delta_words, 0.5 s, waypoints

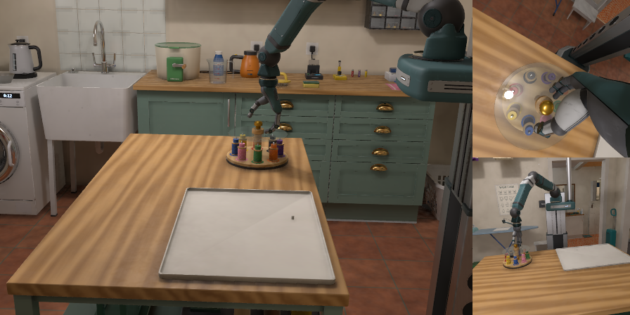R 89 464 1864, -56 80 20, 76 60 -27, 69, tips 14 9 124, 24 95 124, 7 89 125. Base. Camera 1469, 1 31 95, 100 -2 0

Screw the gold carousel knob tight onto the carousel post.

R up 20 tipaway 0 close 9t501501500i500488502m499495500
